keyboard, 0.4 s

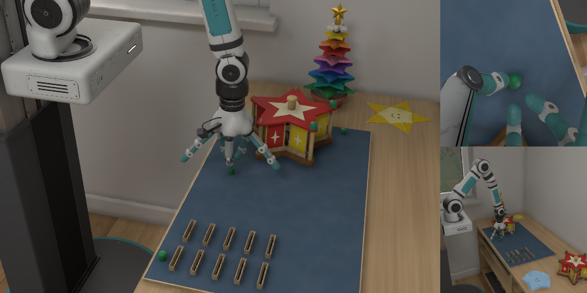R 30 746 1093, 0 100 0, 15 0 99, 28, tips 0 -22 147, 113 -36 129, 13 18 146, -13 18 146, -113 -37 129. Base. Camera 1561, 0 54 84, 100 0 0

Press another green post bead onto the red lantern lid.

> f23 x1
